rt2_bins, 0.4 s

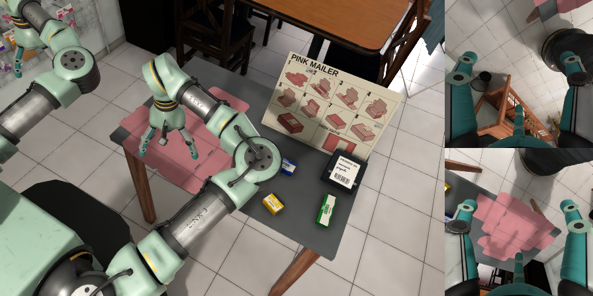R 446 -57 1061, 0 0 -100, 0 100 0, 142, tips 0 -82 147, 71 41 147, -71 41 147. L 463 427 1083, 0 0 -100, 0 -100 0, 142, tips 0 82 147, 71 -41 147, -71 -41 147. Base. Camera 30 -412 1753, 55 25 -80, 51 -86 7

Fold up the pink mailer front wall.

0 129 129 128 128 128 128 0 128 128 128 128 128 128 128 128 128 129 129 127 128 128 128 0 128 128 128 128 128 128 128 128 128 129 129 128
